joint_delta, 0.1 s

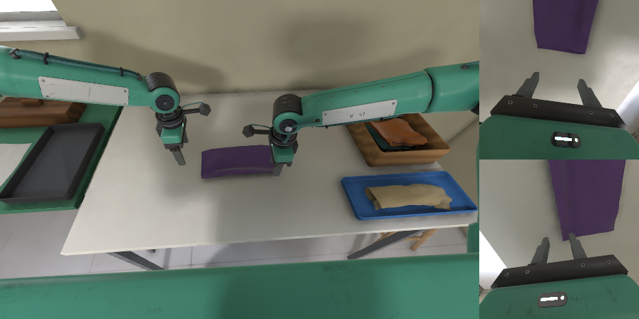R joints 98 37 -113 117 -93 71 -11, 486 -133 57, 0 0 -100, 100 1 0, 41. L joints 109 35 -122 110 98 -65 -20, 537 153 90, 0 -1 -100, -100 -1 0, 80. Torso joints 571. Head -3 53. Camera 130 -4 574, 60 -3 -80, -5 -100 0

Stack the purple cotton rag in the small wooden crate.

R500497501497502500482500 L501503500500501499498500
